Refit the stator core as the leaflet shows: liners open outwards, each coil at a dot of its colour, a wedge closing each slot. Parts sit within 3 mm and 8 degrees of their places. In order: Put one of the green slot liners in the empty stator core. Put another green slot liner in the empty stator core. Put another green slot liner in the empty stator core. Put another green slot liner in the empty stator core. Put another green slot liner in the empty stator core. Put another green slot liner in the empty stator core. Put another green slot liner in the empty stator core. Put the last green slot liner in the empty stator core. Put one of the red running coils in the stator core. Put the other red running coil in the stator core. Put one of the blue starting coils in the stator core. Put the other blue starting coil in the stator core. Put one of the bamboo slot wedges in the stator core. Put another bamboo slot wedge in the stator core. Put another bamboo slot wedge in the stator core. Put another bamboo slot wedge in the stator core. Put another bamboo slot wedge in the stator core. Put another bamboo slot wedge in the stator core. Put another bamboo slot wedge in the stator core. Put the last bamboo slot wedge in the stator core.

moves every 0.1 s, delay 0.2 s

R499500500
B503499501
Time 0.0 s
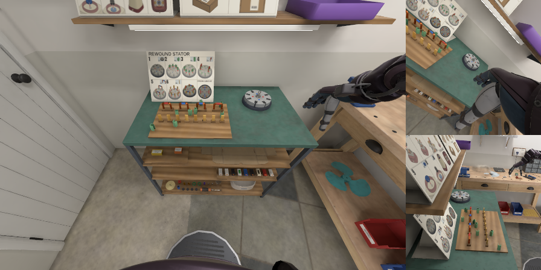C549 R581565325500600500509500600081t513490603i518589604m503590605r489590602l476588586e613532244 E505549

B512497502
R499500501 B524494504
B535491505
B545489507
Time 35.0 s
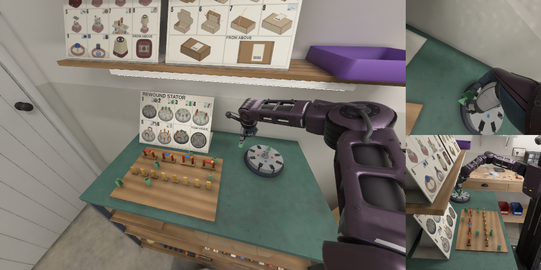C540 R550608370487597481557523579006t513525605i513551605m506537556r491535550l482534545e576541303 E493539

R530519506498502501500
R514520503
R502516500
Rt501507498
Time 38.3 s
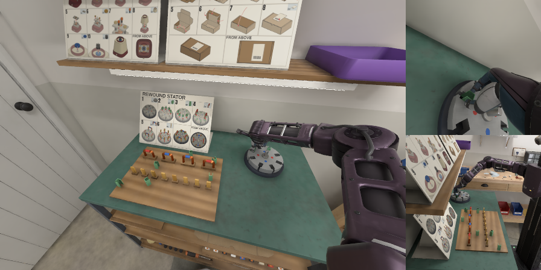C540 R565624371498600499563502578006t512526604i513551605m506537556r491535550l482534545e584553300 E493539

hold
hold
Rt500503499i500498499
Rt500501500i500500501
Rt500498500i500502500
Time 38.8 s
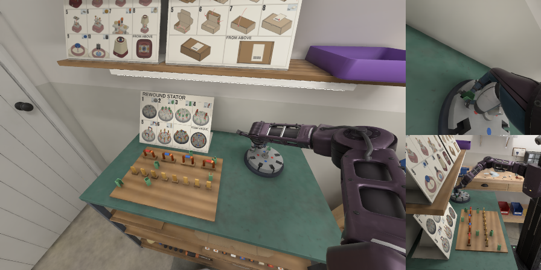C540 R565625372498600499563502578006t512526604i513551605m506537556r491535550l482534545e584553300 E493539

Rt500496500i500505500
hold
Rt500498500
Rt500501500i499504501
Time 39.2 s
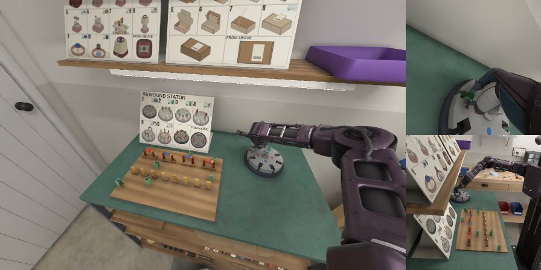C540 R565625371498600499563502578009t512523604i513552605m506537556r491535550l482534545e584553300 E493539

Rt500501500i499504501
R499497499i499504501
R500489499i499505501
R496478500500499500500m500500501r500500501
R488468499501497500500t500499500i500501500m500499503r500499502l500499502
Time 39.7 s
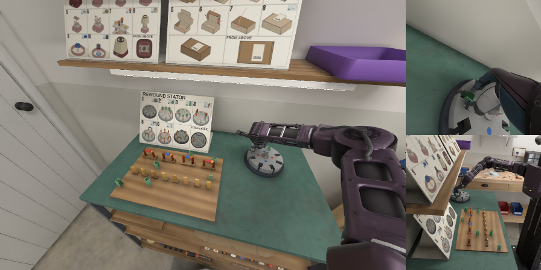C540 R565625371498600499563502578011t512522604i513555605m506537556r491535550l482534545e584553300 E493539

R473469499501493501500m500500504r500499504l500499503
R457480498502488502500m500500504r500499504l500499503
R445491499502485503500i500499500r500500503l501499502e485494510
R441497499502484503500m500500502l501500501e481495512
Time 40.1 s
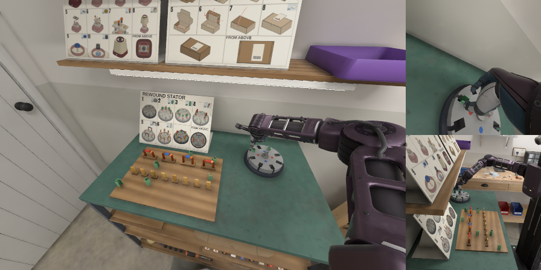C540 R560614371498600500559502581013t512522604i512558606m506536558r491534552l482533547e585549299 E493539

R440499499502484503500m500500502l501500501e479499513
R441501498502484503500r500500501l500500501e478502513
R441501498501484504500e476502513
R441501498501484504500e475502512
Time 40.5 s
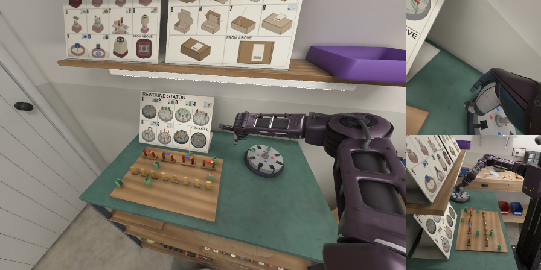C540 R537612371494600501540501592013t512522604i513558606m506536561r491534555l482533549e577547303 E493539

R441500499501483504500e473503512
R441500499502483504500e472504511
R442500499501484503500
R442501498501484503500
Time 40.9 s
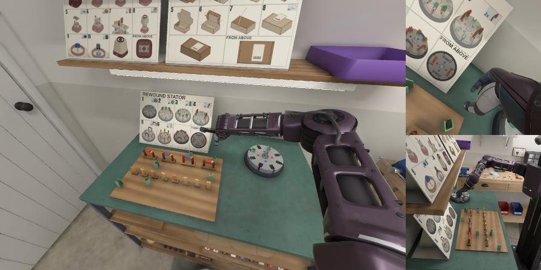C540 R513613371489599501518501598013t512522604i513558606m506536562r491534556l482533550e567548309 E493539

R448503499501486504500
R459508499501489503500
R475508499500493502500
R489504498
